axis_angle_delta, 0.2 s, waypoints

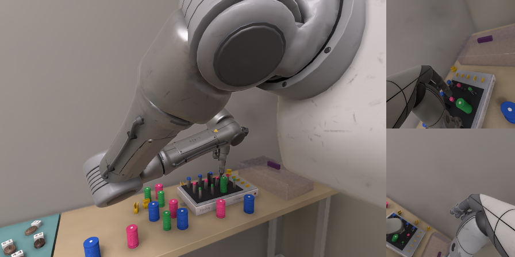R 485 -181 530, 0 0 -100, 100 0 0, 104, tips 9 -10 133, 25 112 135, 7 113 135, -11 113 131. L 525 -41 154, 0 0 -100, -82 58 0, 30, tips 13 -19 134, 16 -82 135, 6 -47 79, -11 -44 71. Base. Camera -109 379 466, 88 -42 -21, -43 -90 -2

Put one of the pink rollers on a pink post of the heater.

right position: 0.0 0.1 0.0; rotation: -1.00 -0.01 -0.07 0.1
left position: -3.5 2.9 -0.9; rotation: 0.62 0.79 -0.02 0.3; gripper: 2.9; thumb: 0.0 0.0 0.0; index: 0.0 0.0 0.0; middle: 0.0 0.0 0.0; ring: 0.0 0.0 0.1
base: 0.0 0.0 0.0
